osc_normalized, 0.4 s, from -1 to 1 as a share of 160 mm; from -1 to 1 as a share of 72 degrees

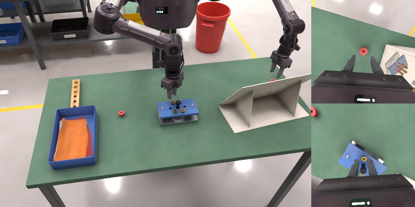R 412 8 991, 0 0 -100, -72 70 1, 26. L 206 607 934, 0 0 -100, 96 28 0, 46. Base. Camera 1329 -88 1872, -70 1 -72, 3 100 -1

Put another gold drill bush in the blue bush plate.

[-0.173, -0.530, 0.060, 0.000, 0.000, 0.000, 0.41, 0.000, -0.004, 0.003, 0.000, 0.000, 0.000, 0.17, 0.000, 0.000, 0.000]
